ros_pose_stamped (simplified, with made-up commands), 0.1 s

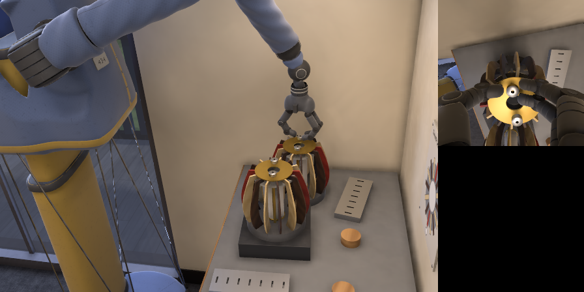R 766 166 225, 0 0 -100, 95 -32 0, 25, tips 0 -24 159, 15 23 160, -15 23 160. Base. Camera 780 -1311 1071, -19 84 -51, 98 16 -10
pose: {position: {x: 0.7661, y: 0.1664, z: 0.2245}, orientation: {x: 0.812, y: 0.583, z: 0.000, w: 0.001}}
gripper: {position: 0.0250}
thumb: {thumb_x: 0.0000, thumb_y: -0.0244, thumb_z: 0.1587}
index: {index_x: 0.0152, index_y: 0.0230, index_z: 0.1599}
middle: {middle_x: -0.0152, middle_y: 0.0232, middle_z: 0.1600}
base: {forward: 0.0000, left: 0.0000, turn_left: 0.000}

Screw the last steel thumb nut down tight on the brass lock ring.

pose: {position: {x: 0.7654, y: 0.1662, z: 0.2247}, orientation: {x: 0.813, y: 0.582, z: 0.000, w: 0.001}}
gripper: {position: 0.0188}
thumb: {thumb_x: 0.0000, thumb_y: -0.0194, thumb_z: 0.1587}
index: {index_x: 0.0152, index_y: 0.0180, index_z: 0.1599}
middle: {middle_x: -0.0152, middle_y: 0.0182, middle_z: 0.1600}
